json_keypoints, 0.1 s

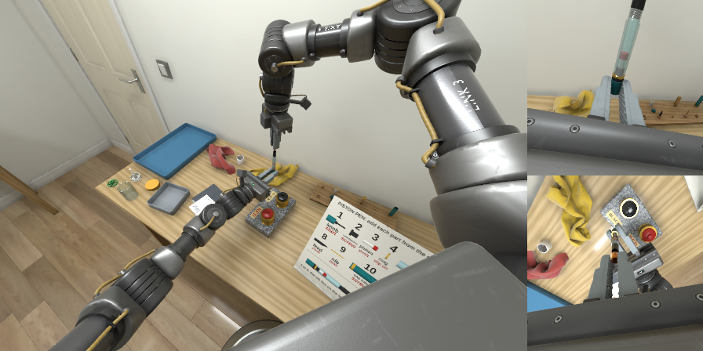R 599 -238 330, 0 0 -100, -100 -7 0, 9. L 598 -237 194, 43 -90 0, -90 -43 0, 12. Base. Head -20 48. Camera 124 -27 749, 63 -23 -74, -34 -94 0
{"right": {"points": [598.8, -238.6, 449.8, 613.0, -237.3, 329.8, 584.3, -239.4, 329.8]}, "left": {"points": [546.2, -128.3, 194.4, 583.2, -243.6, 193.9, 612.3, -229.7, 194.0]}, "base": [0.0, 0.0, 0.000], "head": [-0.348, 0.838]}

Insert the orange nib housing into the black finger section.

{"right": {"points": [598.1, -238.2, 447.6, 608.6, -238.3, 327.6, 588.4, -240.3, 327.5]}, "left": {"points": [546.3, -128.7, 194.3, 588.8, -241.4, 193.7, 607.1, -232.7, 193.8]}, "base": [0.1, 0.0, 0.000]}
